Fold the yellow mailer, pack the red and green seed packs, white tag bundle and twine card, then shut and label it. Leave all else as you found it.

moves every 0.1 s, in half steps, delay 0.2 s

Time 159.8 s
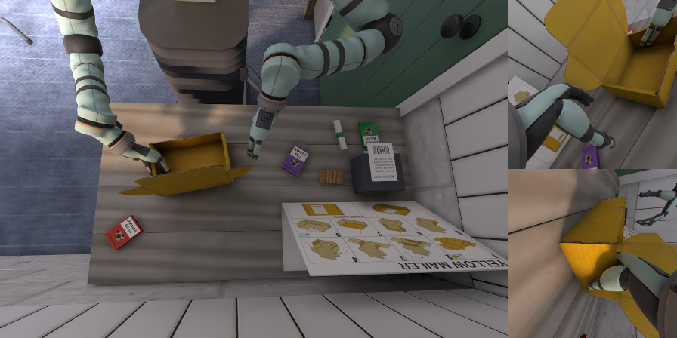C578 R441678280498578437600499496004t508544603i518559605m504562605e391661370 L512654301499600497525503597070t513502605i518419605m504419606e584622358

R502496506500530500500
R502496504498528500500e525510515
R502496502498516500500t507523488
R500498502500502502500
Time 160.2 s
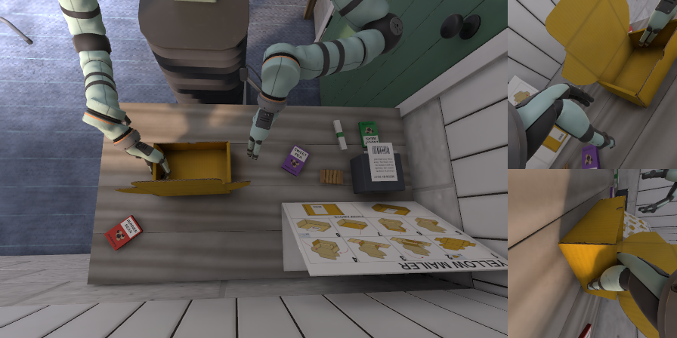C578 R442678280487578439597499478004t507544603i517559605m504562605e396664374 L512654301499600497525503597070t513502605i518419605m504419606e584622358

R500500500500486502500t506519491i500488497m500493498e469486482
R500502500500472502500t505516493i500490497m500494498
R498500498500466502500t505517492
R498504498500468502500t505520490i500488496m500494498
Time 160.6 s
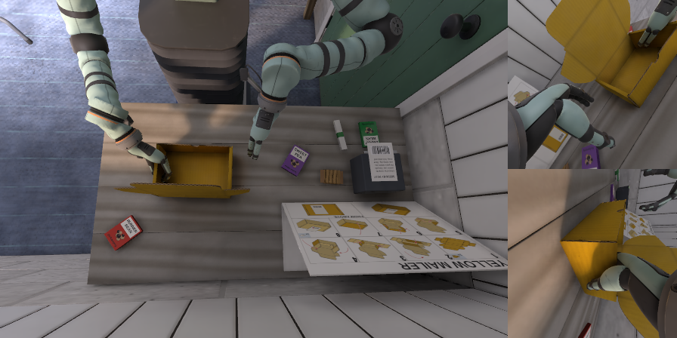C578 R442678280492578438599500486004t508543603i518559605m504561605e391661371 L512654301499600497525503597070t513502605i518419605m504419606e584622358

R500510498500482500500t506523488i499486496m500493498
R500514498500494500500t506524487i499485496
R500514498i499486496
Rt509525487
